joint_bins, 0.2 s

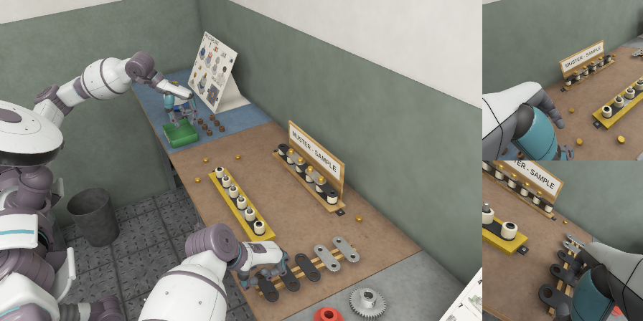R joints 140 82 -102 135 -120 67 -121, 619 -333 884, 3 0 -100, 100 0 3, 22, tips 24 29 133, 25 88 135, 8 54 93. L joints 119 82 -62 121 95 -69 32, 634 330 1025, -6 -25 -97, -97 25 0, 20, tips 21 -30 153, 22 -86 155, 8 -55 92. Torso joints 277. Base. Camera 391 -887 1693, 28 77 -58, 91 -41 -10

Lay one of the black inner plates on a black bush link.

123 128 126 128 122 124 130 48 128 128 128 128 128 128 128 128 128 128 128 128 128 128 128 128 42 128 128 128 128 128 128 128 128 128 128 128 128 128
